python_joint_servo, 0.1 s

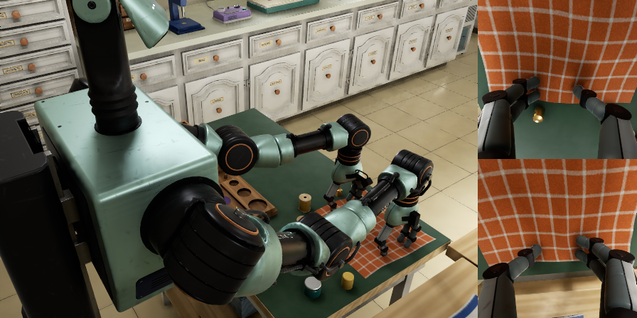R joints 48 -13 50 -9 -98 11, 639 -118 17, 1 0 -100, 100 -6 1, 50, tips 0 -33 146, 12 35 147, -12 34 146. L joints 55 -16 36 -9 -92 10, 651 74 17, 1 0 -100, -100 6 -1, 48, tips 0 32 146, 12 -33 147, -12 -34 147. Torso joints 694. Base. Camera -110 -588 827, 45 70 -56, 84 -55 -2
right.servo_j([0.833, -0.222, 0.875, -0.155, -1.707, 0.200])
right.gripper.move(0.050)
right.move_thumb(0.000, -0.033, 0.146)
right.move_index(0.012, 0.035, 0.147)
right.move_middle(-0.012, 0.034, 0.146)
left.servo_j([0.960, -0.280, 0.629, -0.163, -1.597, 0.169])
left.gripper.move(0.048)
left.move_thumb(0.000, 0.032, 0.146)
left.move_index(0.012, -0.033, 0.147)
left.move_middle(-0.012, -0.034, 0.147)
torso.move(0.694)
base.move(0.000, 0.000, 0.000)

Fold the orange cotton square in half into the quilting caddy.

right.servo_j([0.816, -0.224, 0.891, -0.158, -1.714, 0.197])
right.gripper.move(0.031)
right.move_thumb(0.000, -0.028, 0.146)
right.move_index(0.012, 0.030, 0.147)
right.move_middle(-0.012, 0.029, 0.146)
left.servo_j([0.931, -0.283, 0.668, -0.170, -1.616, 0.163])
left.gripper.move(0.029)
left.move_thumb(0.000, 0.027, 0.146)
left.move_index(0.012, -0.029, 0.147)
left.move_middle(-0.012, -0.029, 0.147)
